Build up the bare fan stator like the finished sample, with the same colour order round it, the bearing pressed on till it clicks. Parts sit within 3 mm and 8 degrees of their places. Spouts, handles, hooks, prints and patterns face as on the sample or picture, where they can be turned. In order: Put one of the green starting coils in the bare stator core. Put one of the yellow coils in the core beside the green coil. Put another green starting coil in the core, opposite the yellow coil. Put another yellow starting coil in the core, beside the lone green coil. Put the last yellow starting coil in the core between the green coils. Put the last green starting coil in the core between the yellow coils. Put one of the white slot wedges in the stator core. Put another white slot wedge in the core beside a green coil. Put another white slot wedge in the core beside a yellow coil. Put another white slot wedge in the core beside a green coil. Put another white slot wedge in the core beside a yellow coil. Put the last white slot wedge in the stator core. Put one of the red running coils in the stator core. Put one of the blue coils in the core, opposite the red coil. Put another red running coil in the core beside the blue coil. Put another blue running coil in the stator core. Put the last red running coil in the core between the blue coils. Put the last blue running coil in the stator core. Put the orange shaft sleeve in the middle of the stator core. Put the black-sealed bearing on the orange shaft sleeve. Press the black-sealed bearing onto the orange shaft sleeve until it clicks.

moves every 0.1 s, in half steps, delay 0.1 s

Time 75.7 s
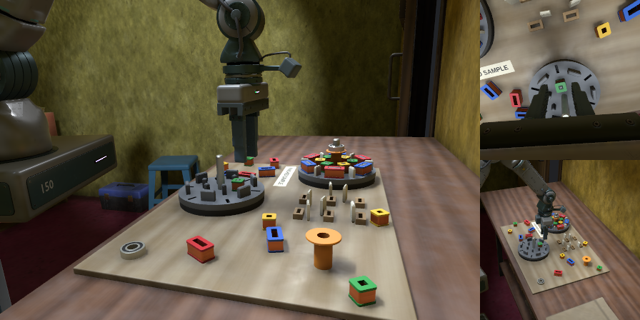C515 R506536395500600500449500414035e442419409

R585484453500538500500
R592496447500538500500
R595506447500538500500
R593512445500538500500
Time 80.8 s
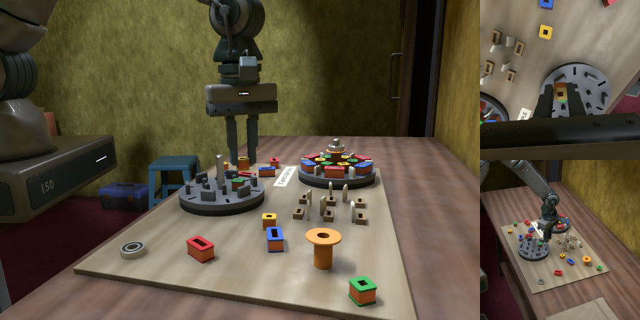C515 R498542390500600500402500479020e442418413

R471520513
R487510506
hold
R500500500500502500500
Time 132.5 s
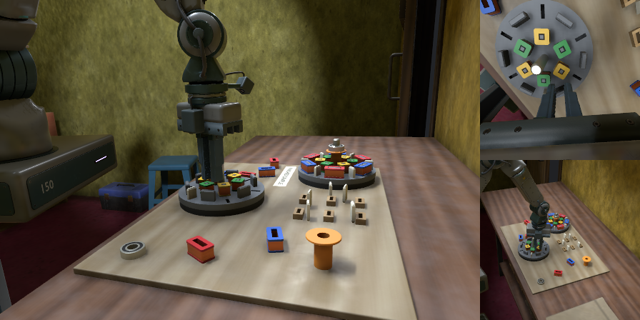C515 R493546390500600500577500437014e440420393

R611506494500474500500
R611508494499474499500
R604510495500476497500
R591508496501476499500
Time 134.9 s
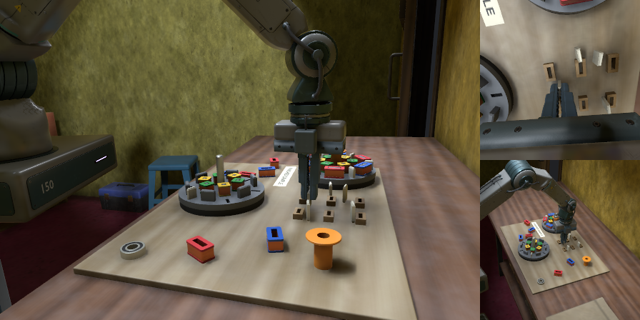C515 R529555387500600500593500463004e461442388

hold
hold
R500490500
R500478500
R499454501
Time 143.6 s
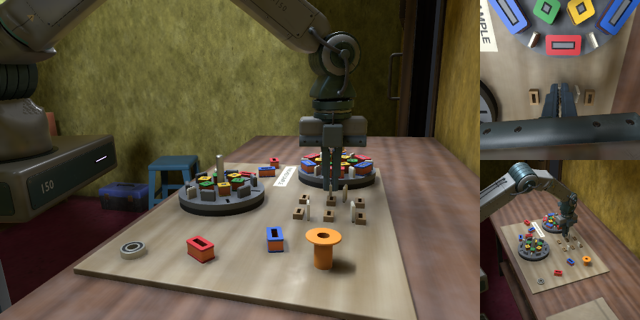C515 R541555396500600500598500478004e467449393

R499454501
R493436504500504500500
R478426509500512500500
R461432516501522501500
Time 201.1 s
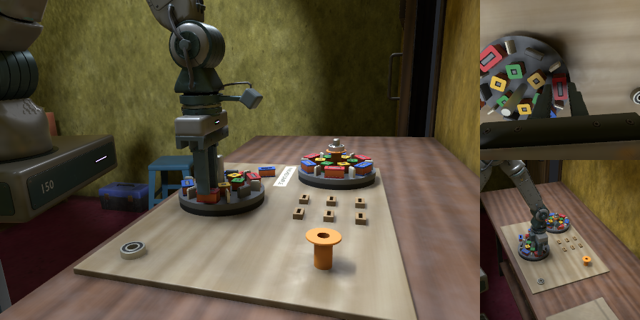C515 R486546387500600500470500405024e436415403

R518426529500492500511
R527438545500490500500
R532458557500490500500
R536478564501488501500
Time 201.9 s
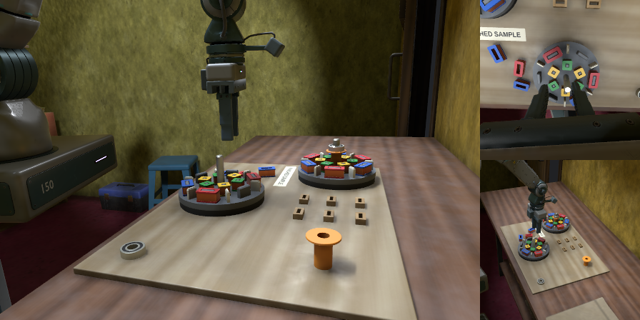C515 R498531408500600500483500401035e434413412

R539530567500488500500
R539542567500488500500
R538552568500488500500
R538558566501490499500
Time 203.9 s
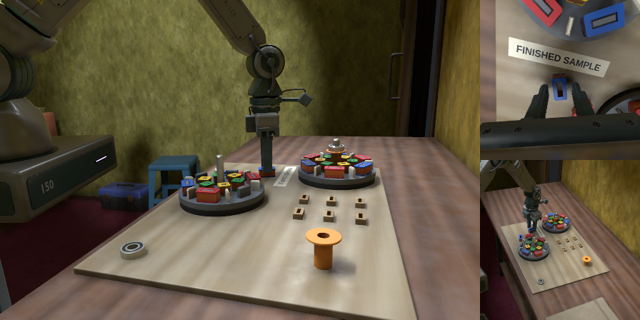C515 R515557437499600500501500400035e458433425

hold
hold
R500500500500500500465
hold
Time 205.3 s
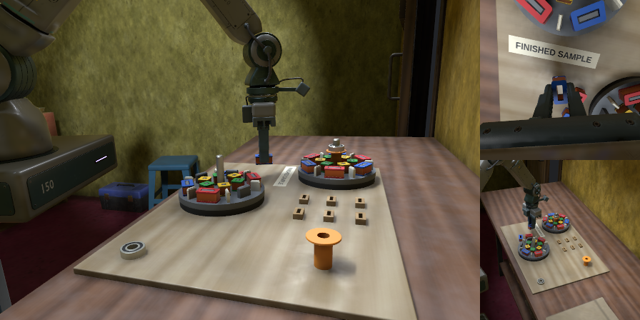C515 R511547433500600500494500400020e451426423

R446466443500524500500
R442490439500524500500
R448510445500524500500
R456520454500522500500
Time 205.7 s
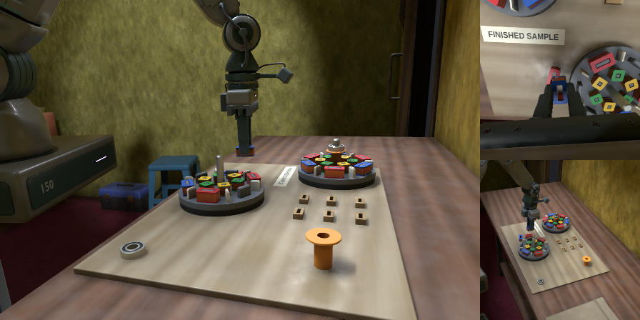C515 R500543422500600500478500403020e442419418

R469520469499516501500
R480514481499510501500
R492506491500506500500
R496502496500502500500
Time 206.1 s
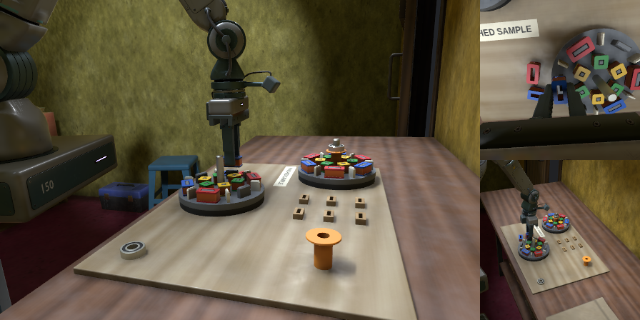C515 R496546417500600500469500405020e442418417

hold
hold
R501504501
R501508499
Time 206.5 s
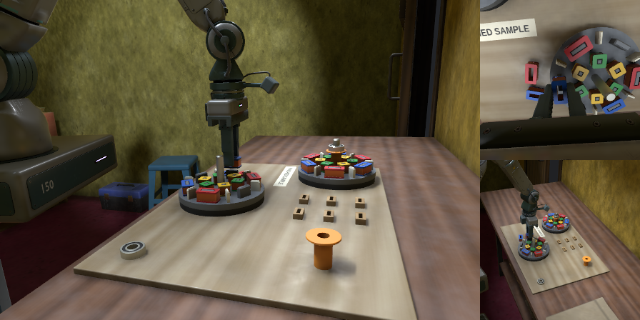C515 R495547417500600500469500405020e442418417

R500510500
R500512500
R500512500
R500510500
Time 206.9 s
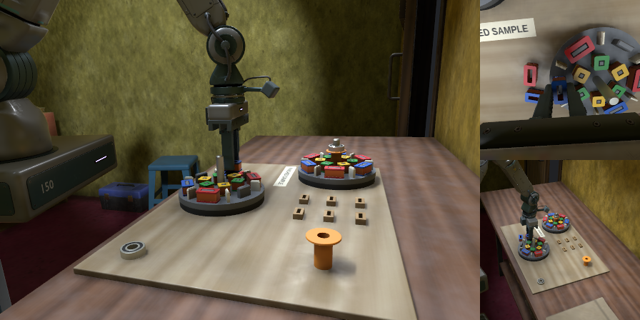C515 R496549417500600500469500405020e444420417

R500506500
hold
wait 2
R500504500
R500508500
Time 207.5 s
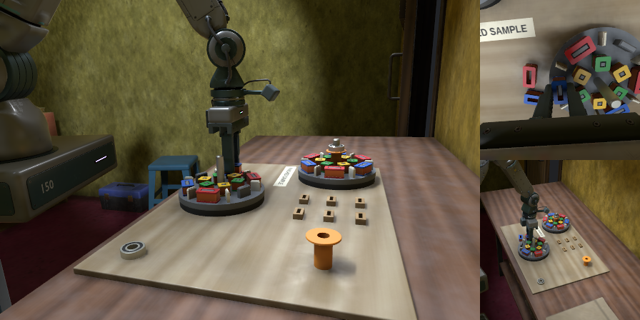C515 R496550417500600500469500405020e444420417

R500514500
R500516500
R500514500
R500510500
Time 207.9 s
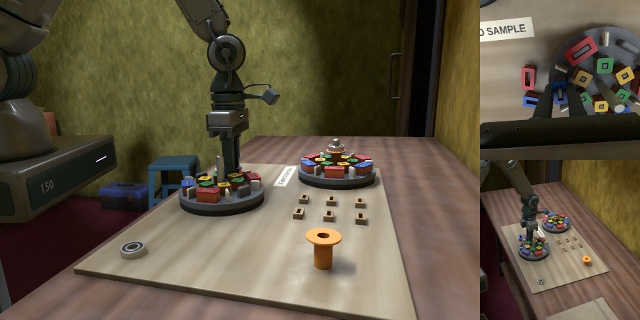C515 R496552417500600500469500405020e446422417

R500506500
R500506500
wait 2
R500500500
hold
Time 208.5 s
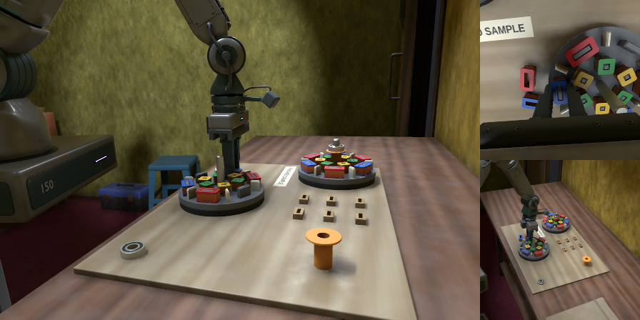C515 R496553417500600500469500405020e446422417

hold
hold
R500500500500500500510
R500500500500500500504
hold
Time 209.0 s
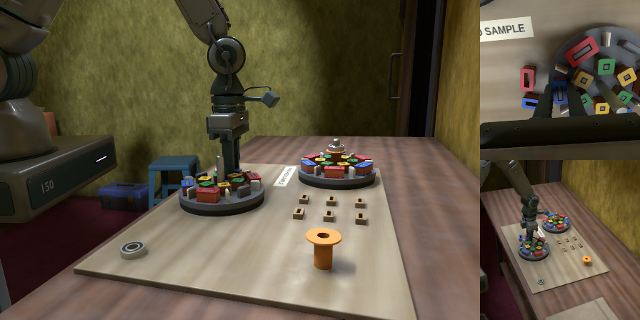C515 R496553417500600500469500405026e446422417

hold
R500498500
R500494500
R500484500
R501470501
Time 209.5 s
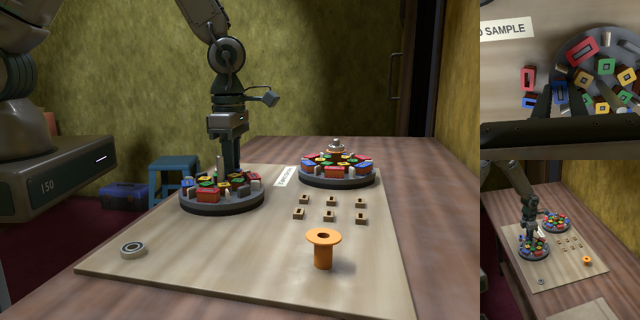C515 R496552417500600500469500405024e445421417

R505464506500504500500
R512470516500510500500
R518484526500516500500
R526496538500522500500
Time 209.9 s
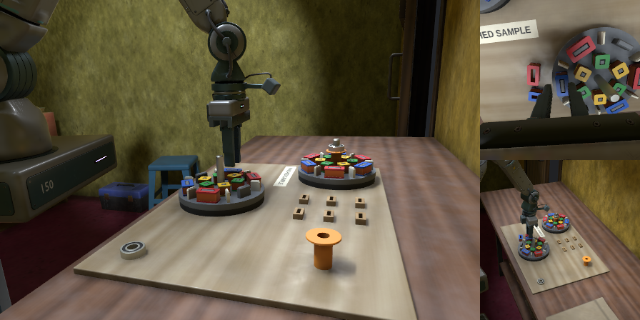C515 R497546419500600500465500406024e442419419

R528504542500524500511
R525510537500522500500
R517518525500516500500
R509524513500510500500
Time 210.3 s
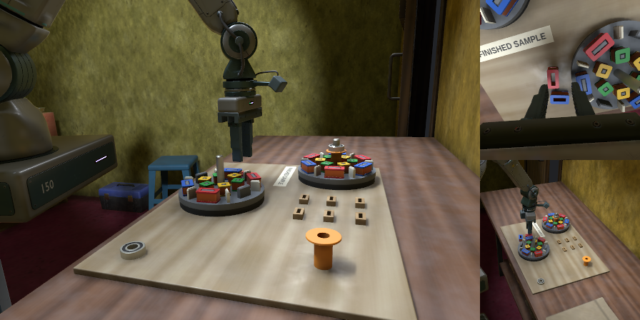C515 R502547427500600500451500413035e446422424

R504524507
R501516501
R500510500
hold
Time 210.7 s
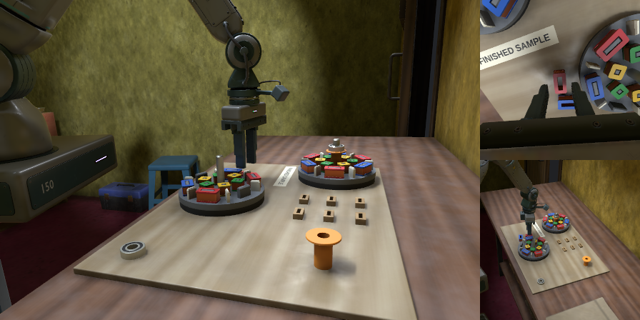C515 R503551428500600500448500414035e448424425

hold
hold
R500508500
R500518500
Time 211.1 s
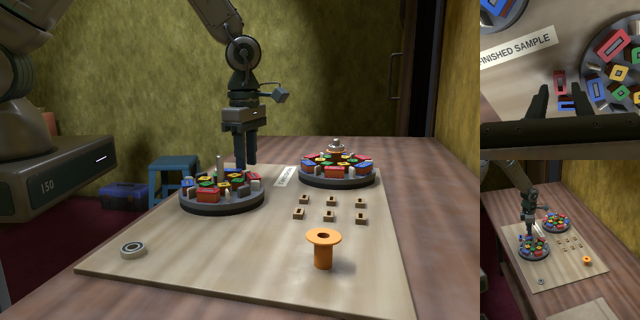C515 R503552428500600500448500414035e449425425

R500526500
R500526500
R500522500
R500516500
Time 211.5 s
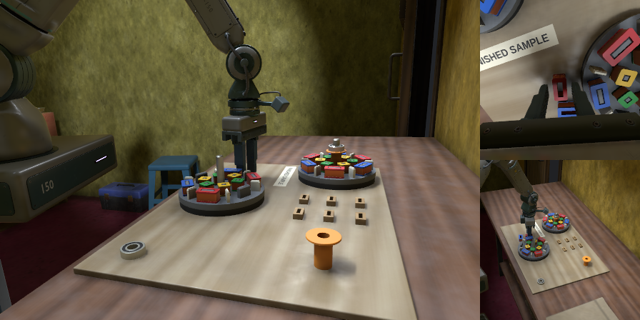C515 R503557428500600500448500414035e452427426

hold
R499504499
hold
R500500500500500500465
hold
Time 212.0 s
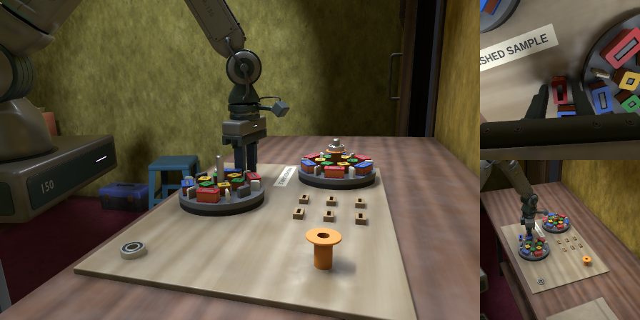C515 R503558428500600500448500414035e452428426

hold
hold
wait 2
R500492500
R499482499500498500500
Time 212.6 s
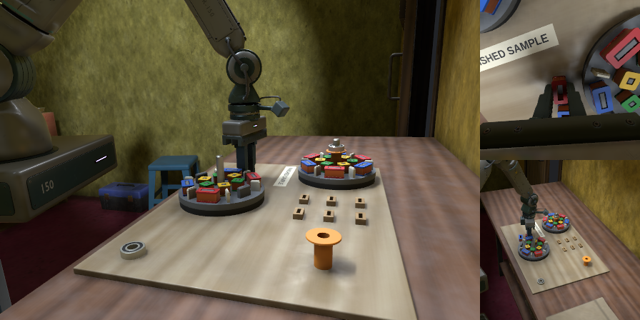C515 R503558428500600500448500414020e452428426

R494464497500492500500
R490448495500484500500
R488436492500472500500
R481434488500464500500
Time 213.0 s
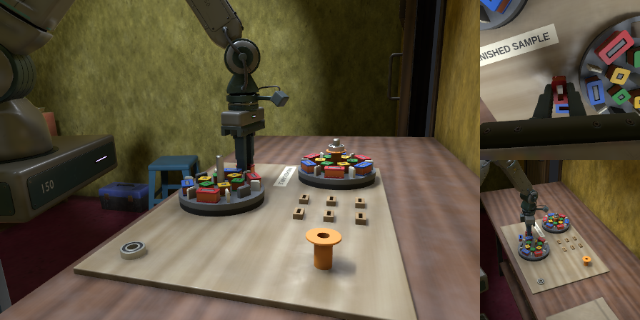C515 R502550428500600500455500411020e446422424

R475444485500460500500
R474458483500458500500
R473476482501458501500
R473490482501460501500
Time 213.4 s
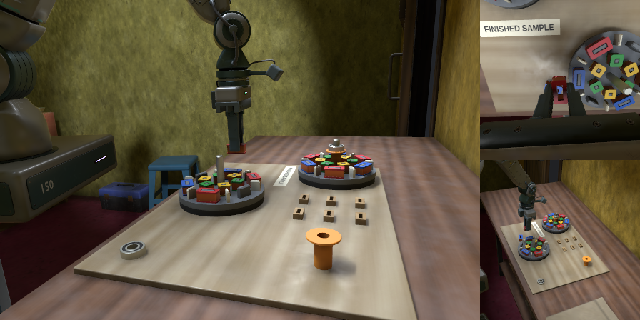C515 R497540424500600500483500402020e438416419

R471498483500460500500
R471500483500460500500
R471504483500460500500
R473508482500460500500
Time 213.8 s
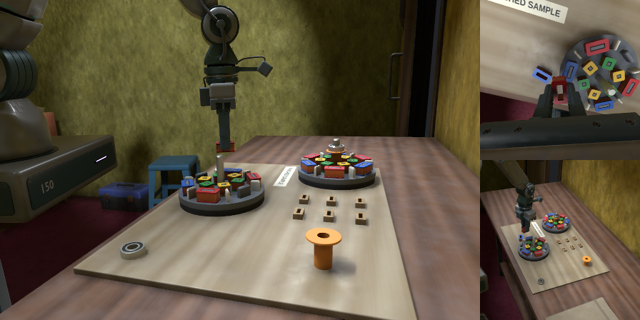C515 R491539421500600500511500401020e434413415

R473514482500458500500
R473518482500458500500
R471520483500460500500
R472520484500460500500
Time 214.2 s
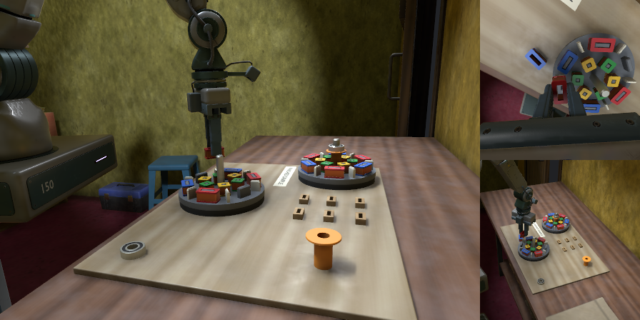C515 R486542417500600500540500408020e434413411

R475518485500460500500
R479516486500464500500
R486510491500472500500
R490506495500482500500
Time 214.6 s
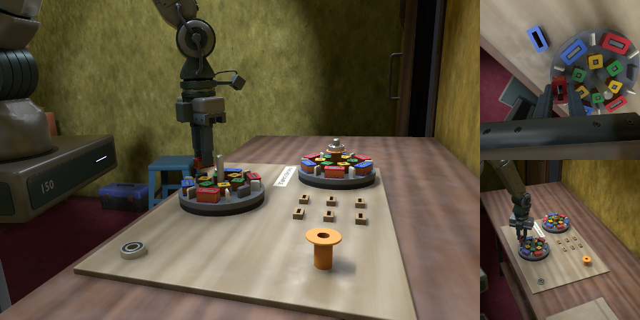C515 R481546414500600500563500422020e434413408

hold
R499502499500498500500
hold
hold
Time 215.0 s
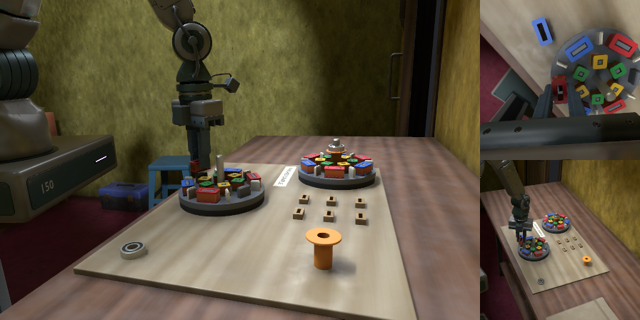C515 R480546414500600500567500426020e434413408

R500502500
R500506500
R500510500
R500512500
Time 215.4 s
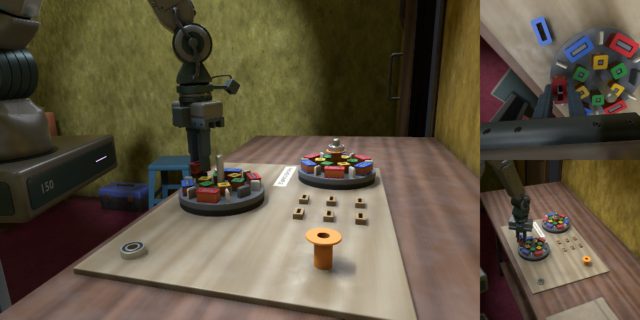C515 R480548414500600500567500426020e435414408

R500512500
R500510500
R500506500
hold
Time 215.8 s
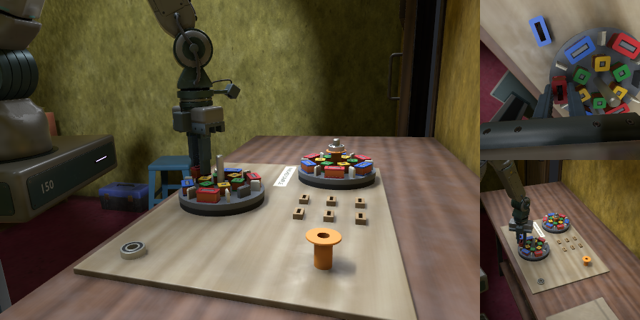C515 R480550414500600500567499426020e436415408

hold
R500504500
R500508500
R500514500
R500518500
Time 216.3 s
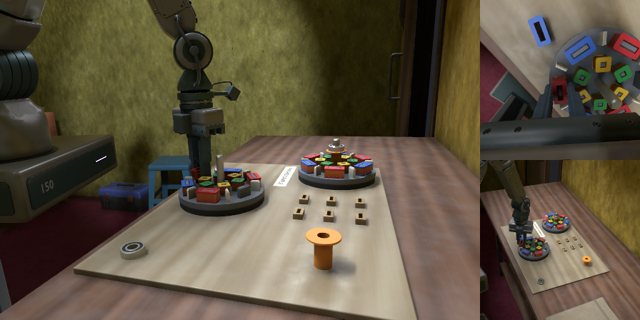C515 R480551414500600500567500426020e438416408

R500516500
R500512500
hold
hold
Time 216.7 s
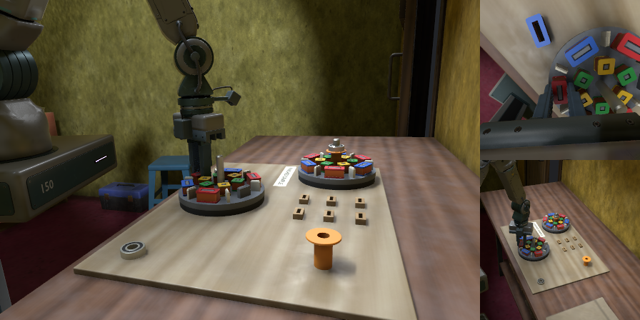C515 R480553414500600499567499426020e439417408

R500500500500500500500
hold
hold
hold
R500500500500500500510
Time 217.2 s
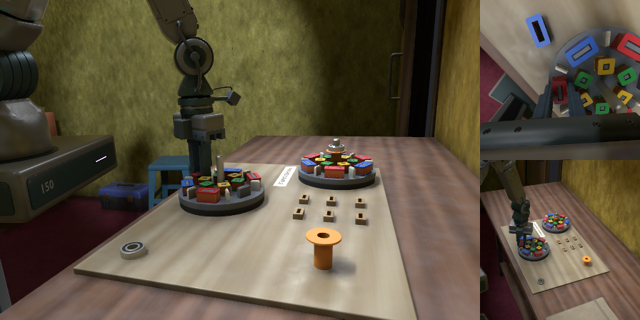C515 R480553414500600499567499426020e439417408

R500500500500500500504
hold
hold
hold
R500494500
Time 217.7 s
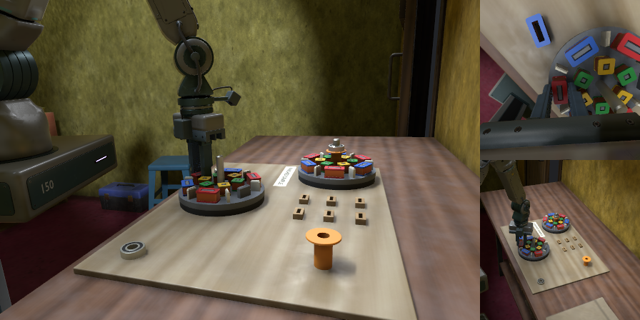C515 R480553414500600499567499426024e439417408

R500486500501500501500
R501470501
R503454503500498500500
R509452513501494499500
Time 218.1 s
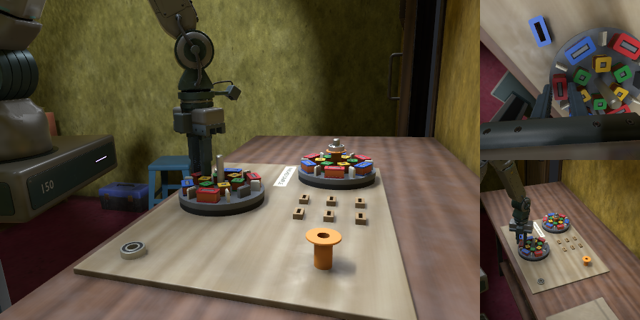C515 R480547414500600500567500426024e435414408

R514464525500488500511
R526484538500484500500
R534498553500480500500
R538512557500480500500
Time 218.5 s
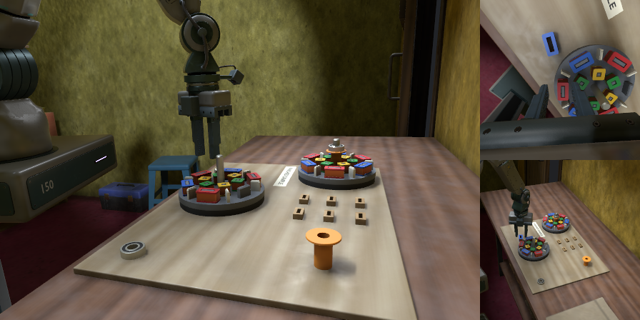C515 R485543421500600500575500433035e434413410

R537524556500480500500
R530532545500484500500
R521538532500486500500
R512532516
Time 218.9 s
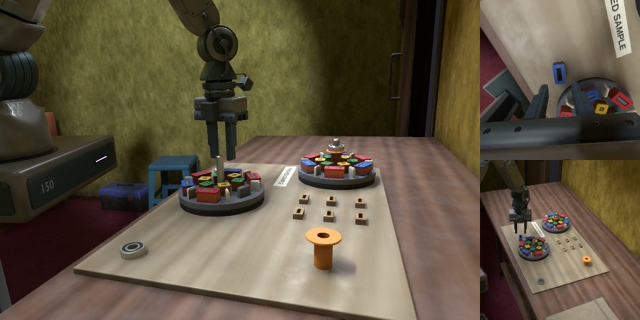C515 R491549431500600499582500443035e443419414

R505522506
R500510500
hold
R500500500
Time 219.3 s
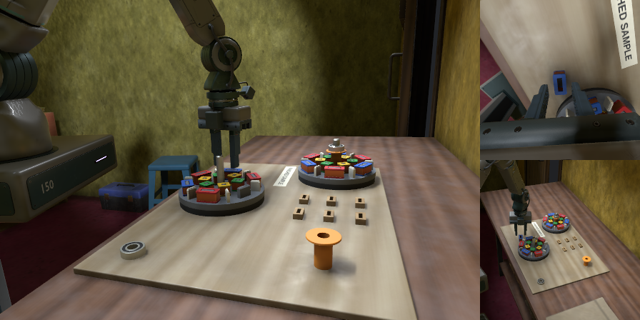C515 R492552432500600500583500444035e445421414

hold
R500500500
R500506500
R500516500
R500524500
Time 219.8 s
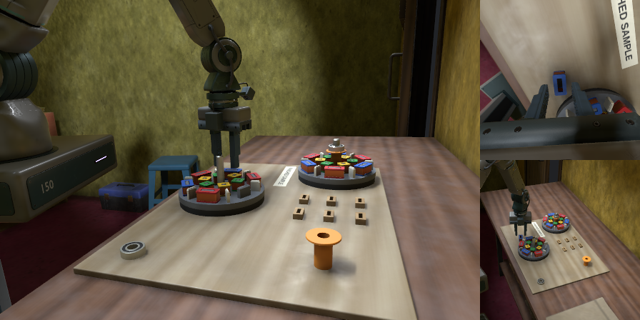C515 R492553432500600500583500444035e446422415

R499526499
R500524500
R500518500500498500500
R500510500
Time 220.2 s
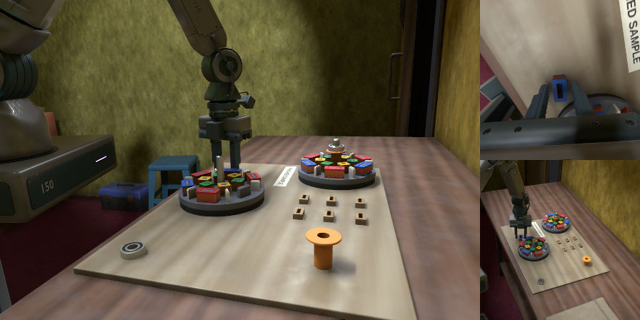C515 R492558432500600500583500444035e450424415

hold
hold
R500500500500500500465
hold
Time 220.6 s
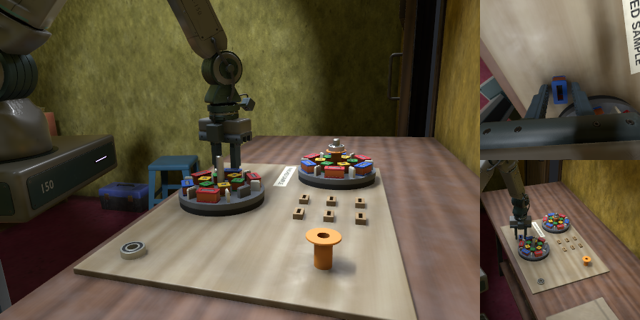C515 R492558432500600500583500444020e450425415

hold
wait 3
R500490500
R500478500
R500454497
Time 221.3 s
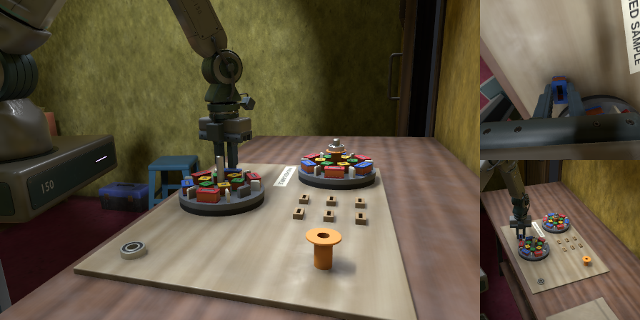C515 R492556432500600500583500444020e448423415

R500436494500502500500
R505420479500506500500
R509416462500508500500
R515424438501512501500
